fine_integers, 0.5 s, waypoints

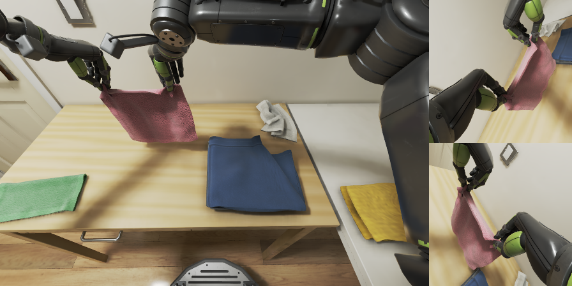R 530 127 1093, 17 0 -99, 85 51 15, 0, tips 17 33 124, 22 48 125, 2 47 125, -13 47 122, -27 49 109. L 531 301 1091, 17 0 -99, -81 58 -14, 0, tips 14 -38 125, 22 -51 126, 6 -52 127, -12 -47 122, -28 -49 109. Base. Head 0 49. Camera 101 3 1345, 66 0 -75, 0 -100 0
52972,12741,109290,14870,25997,1320,0,1667,3299,12376,2153,4812,12497,250,4693,12526,-1273,4739,12198,-2720,4916,10911,53095,30136,109121,-13748,26503,-1145,0,1410,-3840,12455,2230,-5134,12602,625,-5222,12708,-1246,-4668,12181,-2795,-4885,10905,0,0,0,14,8516

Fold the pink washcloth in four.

53008,12745,109301,15020,25912,1259,0,1985,6710,10760,1787,2767,11402,561,3675,11918,-1274,4737,12200,-2711,4913,10911,53161,30132,109030,-13743,26500,-1130,0,2001,-7526,10541,1827,-2832,11463,502,-3991,11997,-1249,-4745,12165,-2793,-4885,10907,-5264,131,-2,-4,8516
